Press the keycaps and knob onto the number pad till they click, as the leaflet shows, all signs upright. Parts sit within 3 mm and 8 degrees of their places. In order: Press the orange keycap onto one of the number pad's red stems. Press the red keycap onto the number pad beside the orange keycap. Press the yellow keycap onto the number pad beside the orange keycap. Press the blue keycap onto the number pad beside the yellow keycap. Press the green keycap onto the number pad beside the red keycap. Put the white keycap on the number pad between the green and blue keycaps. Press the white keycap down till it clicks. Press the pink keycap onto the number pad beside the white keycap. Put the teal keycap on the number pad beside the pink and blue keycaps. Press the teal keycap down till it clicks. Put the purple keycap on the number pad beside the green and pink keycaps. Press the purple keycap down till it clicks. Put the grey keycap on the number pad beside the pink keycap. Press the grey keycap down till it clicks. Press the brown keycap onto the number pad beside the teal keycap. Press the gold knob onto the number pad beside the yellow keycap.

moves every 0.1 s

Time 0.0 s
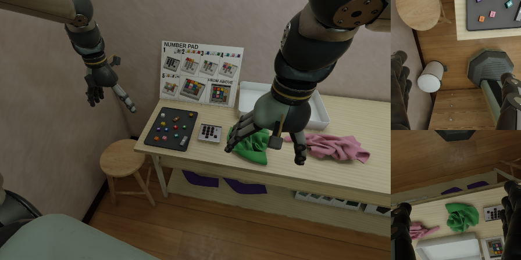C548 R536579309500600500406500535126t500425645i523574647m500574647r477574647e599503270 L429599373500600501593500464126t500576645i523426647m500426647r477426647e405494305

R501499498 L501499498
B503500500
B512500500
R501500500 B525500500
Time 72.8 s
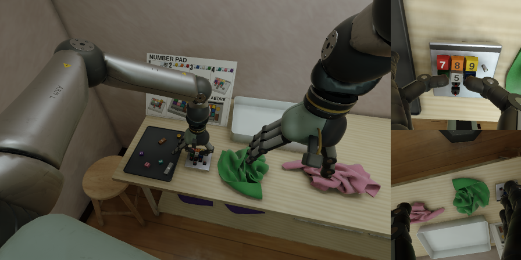C548 R546579301500600500406500535126t500425645i523574647m500574647r477574647e605495256 L500652359499600500597501477020t500521629i523417643m500483631r477409638e438546340

Lt500497500i500487491r500493494
Li500487491r500491493
Li500491493
Li500494495r500496497
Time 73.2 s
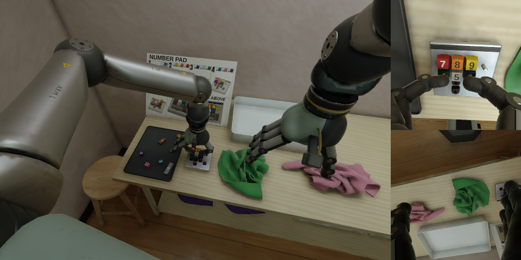C548 R546579301500600500406500535126t500425645i523574647m500574647r477574647e605495256 L500652359499600500597501477017t500518629i523402633m500484631r477399631e438546340

Li500496496
L499500499i500497498r500499499
hold
hold
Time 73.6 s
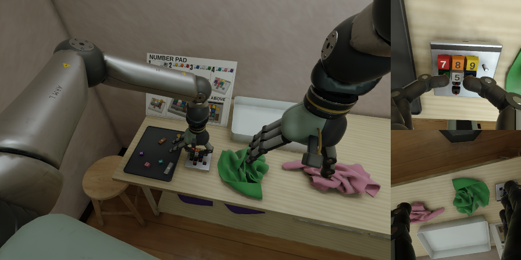C548 R546579301500600500406500535126t500425645i523574647m500574647r477574647e605495256 L500652359499600500597501476017t500518629i523397629m500484631r477398630e438546340

hold
L499499499
L496498500501500502500r500498498
L495498500501500503500
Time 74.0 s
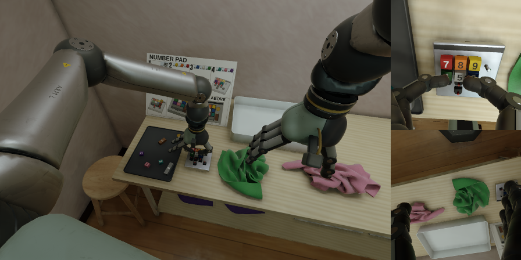C548 R546579301500600500406500535126t500425645i523574647m500574647r477574647e605495256 L499652359497600501597503476017t500518629i523398629m500484631r477399631e438546340

L495499500501500503500
L495499500501500504500
L495499500501500504500
L496500500
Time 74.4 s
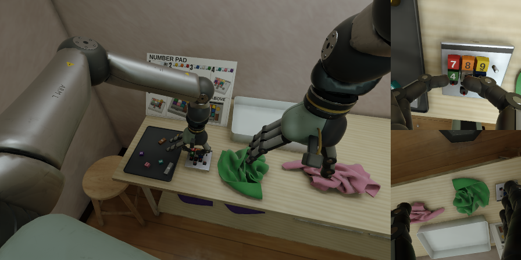C548 R546579301500600500406500535126t500425645i523574647m500574647r477574647e605495256 L497652359492600502597508477017t500518629i523398629m500484631r477399631e440545340

L498502500
L500504499
L500505499
L499505499
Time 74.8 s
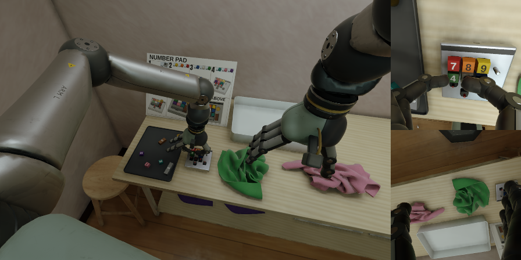C548 R546579302500600500406500535126t500425645i523574647m500574647r477574647e605495256 L497653360492600502597508477015t500517627i523398629m500484631r477399631e441546341

hold
Lt500502502
L499500499
Lt500502503
Lt500502503
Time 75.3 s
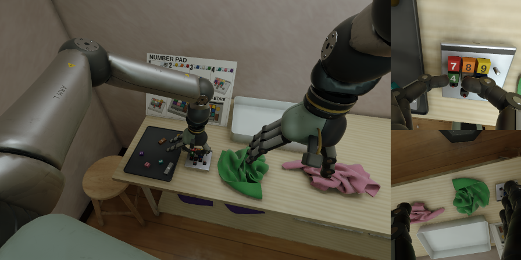C548 R546579302500600500406500535126t500425645i523574647m500574647r477574647e605495256 L497653360492600502597508477015t500517628i523398629m500484631r477399631e441546340

hold
Lt500503503
hold
L497498499t500504503m500499500
L494491498t500505503
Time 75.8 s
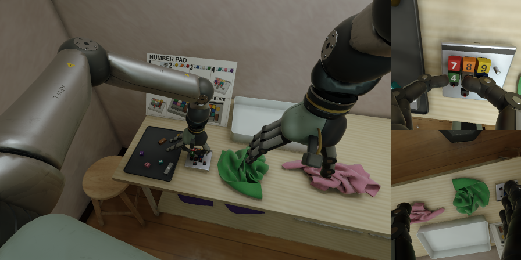C548 R546579302500600500406500535126t500425645i523574647m500574647r477574647e605495256 L496653360492600502597508477017t500518630i523398629m500484631r477399631e440546340

L487486496500502500500
L475484493500504500500t500500499
L460486490500505500500t500498498
L448490488500506499500
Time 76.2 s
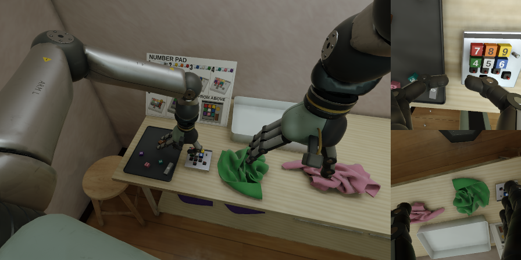C548 R546579301500600500406500535126t500425645i523574647m500574647r477574647e605495256 L485647357492600503596508472020t500520630i523398629m500483631r477399631e428542338

L440495486499507499500
L439501486499507499500
L445506487499507499500
L454510489499506499500e460505478
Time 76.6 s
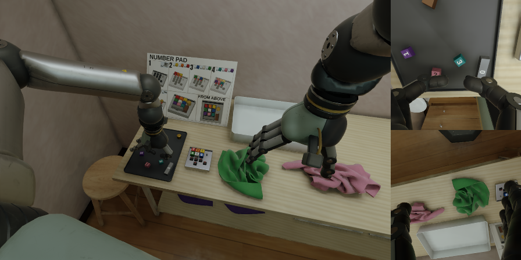C548 R546579301500600500406500535126t500425645i523574647m500574647r477574647e606495256 L460647352495600502592506461019t500519629i523398629m500483631r477399631e402542329

L468512492500504500500
L482513495500502500500
L492511497
L498505498
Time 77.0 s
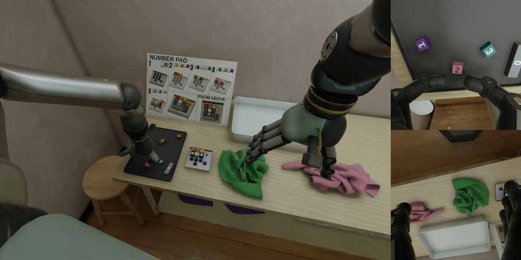C548 R547580302500600500406500535126t500425645i523574647m500574647r477574647e606495256 L450653350496600502590505458019t500519629i523398629m500483631r477399631e394545324

L500501499
hold
hold
L501502499
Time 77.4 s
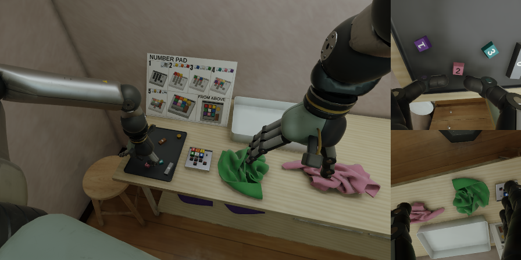C548 R546580302500600500406500535126t500425645i523574647m500574647r477574647e606495256 L450654350496600502591505458019t500519629i523398629m500483631r477399631e394545324

L501506500
L501509500
L501510499
L501507499e503510502
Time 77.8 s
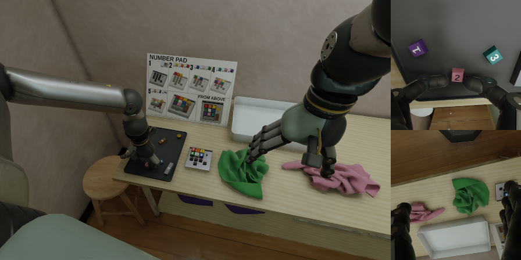C548 R546579302500600500406500535126t500425645i523574647m500574647r477574647e605495256 L450658350495600502591505458019t500519629i523398629m500483631r477399631e396547325

L500504499e499509500
Le500504500
hold
hold
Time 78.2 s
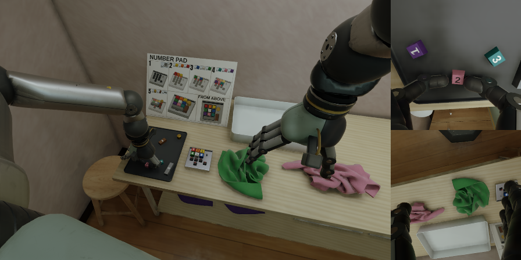C548 R546580302500600500406500535126t500425645i523574647m500574647r477574647e606495256 L450659350495600502591505458019t500519629i523398629m500483631r477399631e395549324

Lt500498500m500502500r500498498
Lt500495500m500505500
Lm500505500
Lt500496500m500506500r500498498
Lt500496500m500506500
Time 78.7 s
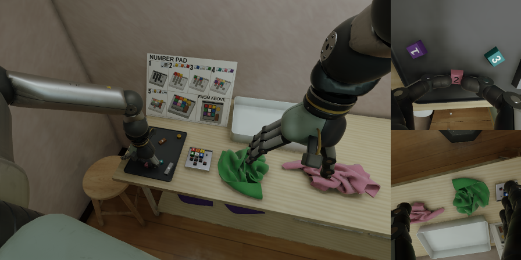C548 R546580302500600500406500535126t500425645i523574647m500574647r477574647e606495256 L450659350496600502591505458010t500515629i523398629m500488631r477400631e395549324

Lt500501499m500501499
Lt500499498i500501501m500504497r500499499
Lt500498497i500505504m500506496r500502502
Li500507506m500505497r500505504
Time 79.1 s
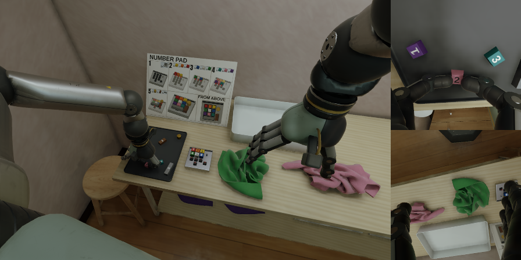C548 R546580302500600500406500535126t500425645i523574647m500574647r477574647e605495256 L450659350496600502591505458009t500516629i523399631m500489631r477401633e395549324

Lt500496498i500506505m500506497r500505504
Li500506505r500505504
Lr500504503
hold
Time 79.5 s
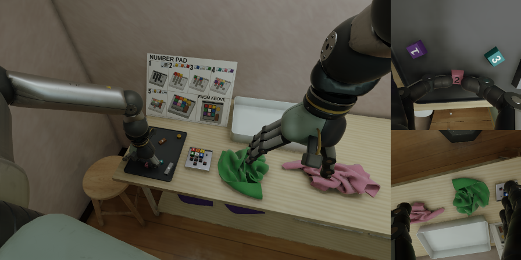C548 R546580302500600500406500535126t500425645i523574647m500574647r477574647e605495256 L450659350496600502591505458009t500516629i523407637m500489631r477407637e395549324

L501497499
L504488499501499501500
L509478499
L522474501500497500500
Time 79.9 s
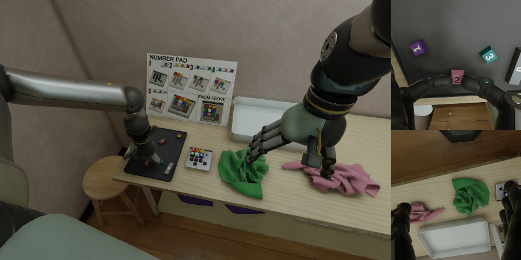C548 R546580302500600500406500535126t500425645i523574647m500574647r477574647e606495256 L452654350495600503591506459009t500516629i523408638m500489631r477408638e396547325

L536475502500495500500
L551480503500494501500
L560487505500493501500
L567493505500492500500e563492524
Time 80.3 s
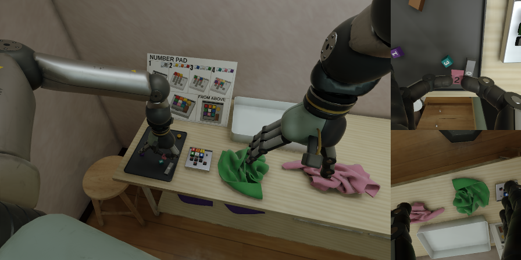C548 R547580302500600500406500535126t500425645i523574647m500574647r477574647e606495256 L472646352494600502594506467009t500516629i523408638m500489631r477408638e413544334

L564499504500492500500e565491519
L554504503500494500500e557497513
L541508502500495499500
L526512501
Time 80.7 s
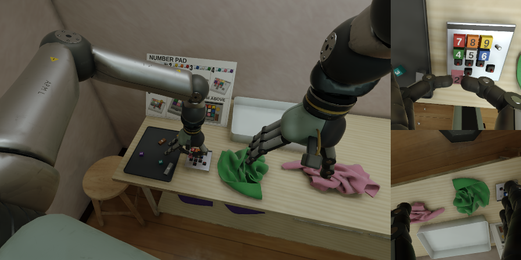C548 R546580301500600500406500535126t500425645i523574647m500574647r477574647e605495256 L496648354494600501597506477009t500516629i523408638m500489631r477408638e436543340

L512511501501499500500
L504507500501499500500
hold
hold
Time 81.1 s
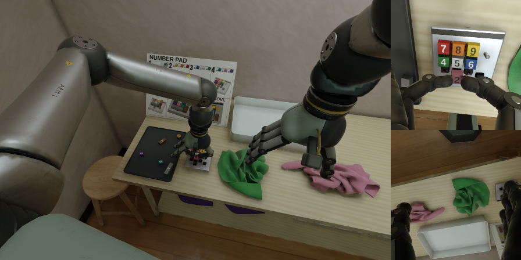C548 R546580301500600500406500535126t500425645i523574647m500574647r477574647e605495256 L500651354494600502597506479009t500516629i523408638m500489631r477408638e441545340

hold
L499499499500500499500
L499500499
L499502499
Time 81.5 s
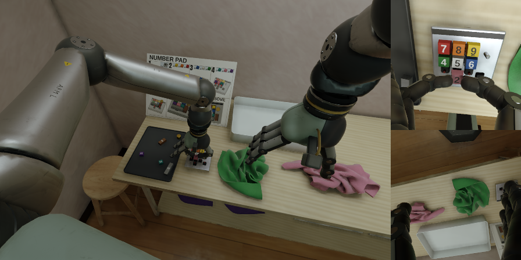C548 R546580301500600500406500535126t500425645i523574647m500574647r477574647e605495256 L499651354495600502598505479009t500516629i523408638m500489631r477408638e440545340

L499503499
L499503499
L500503499
L500503499
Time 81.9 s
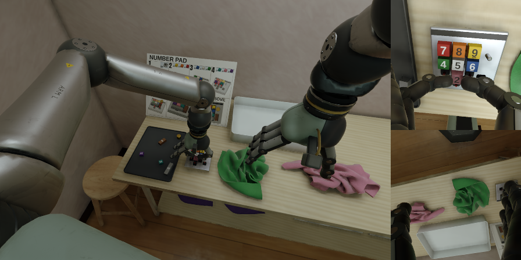C548 R546580301500600500406500535126t500425645i523574647m500574647r477574647e605495256 L499653354495600501598505479009t500516629i523408638m500489631r477408638e440546340

L500503499
L500503499
L500504499
L500504499
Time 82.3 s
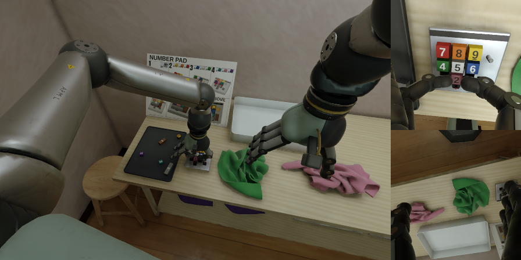C548 R546580301500600500406500535126t500425645i523574647m500574647r477574647e605495256 L499654354495600502598505479010t500515628i523408638m500488631r477408638e440547340

L500504499
hold
L500499499
hold
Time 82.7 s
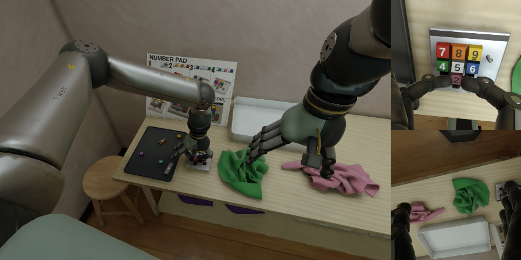C548 R546580302500600500406500535126t500425645i523574647m500574647r477574647e605495256 L499654354495600502598505479010t500515629i523408638m500488631r477408638e440547340

L500500499
hold
hold
hold
Lt500498499i500501500m500504498
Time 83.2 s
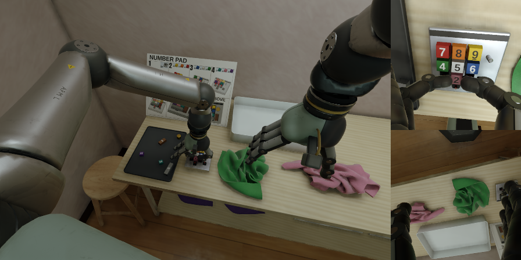C548 R546580301500600500406500535126t500425645i523574647m500574647r477574647e605495256 L499654354495600502598505479010t500515629i523408638m500488631r477408638e440547340

Lt500499500i500501500m500501500
Lt500501500i500499500m500499500
Li500501501
Lt500502500m500498500
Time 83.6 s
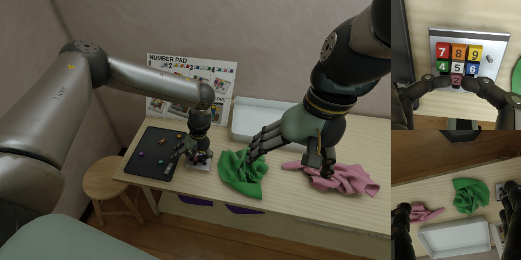C548 R546580301500600500406500535126t500425645i523574647m500574647r477574647e605495256 L499654354495600501598505479011t500516629i523409638m500487630r477408638e440547340

Lt500502500i500501501
Lt500504500i500498499m500496500
Lt500502500i500494496m500496500r500496497
Li500493495r500493494
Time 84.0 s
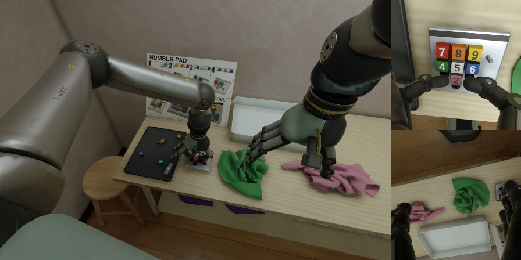C548 R546580301500600500406500535126t500425645i523574647m500574647r477574647e605495256 L499654354495600502598505479017t500519629i523406637m500483631r477406637e440547340

hold
Li500495496r500493494
L500498499
L498495499i500496497r500496497
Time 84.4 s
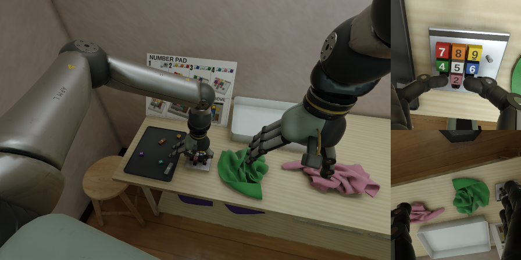C548 R546580301500600500406500535126t500425645i523574647m500574647r477574647e605495256 L499654354495600502598505479019t500519628i523401632m500483631r477399630e440547340

L494488499500498500500i500496496
L486483499500494500500i500497497
L472482498499488500500i500496496
L458486497499482499500i500497498
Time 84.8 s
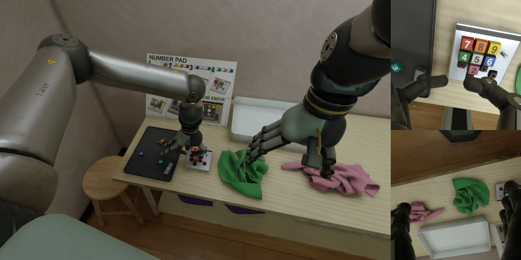C548 R546580301500600500406500535126t500425645i523574647m500574647r477574647e605495256 L490647354495600500600505492019t500519629i523400632m500482631r477397629e432544339

L447493497500477500500
L443500497500475500500i500497497
L449507497500477500500i500498498
L462512497500482501500
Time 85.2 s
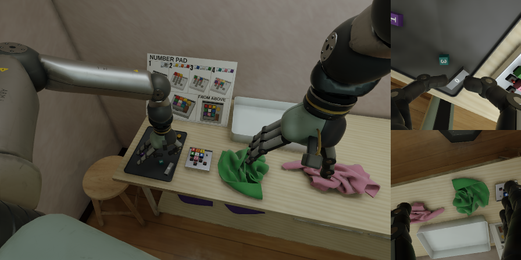C548 R546580301500600500406500535126t500425645i523574647m500574647r477574647e606495256 L468649353496600499596504527019t500519629i523397629m500482631r477397629e411546333

L477515498500489501500
L490514499500495500500
L497507499
Le504498502
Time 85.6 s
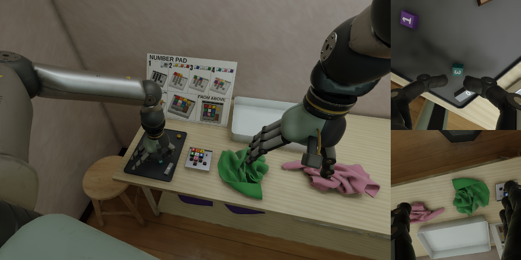C548 R546580302500600500406500535126t500425645i523574647m500574647r477574647e605495256 L463654353496600498594504534019t500519629i523397629m500482631r477397629e405549331

hold
hold
L501503498500501501500
L501507498500502501500
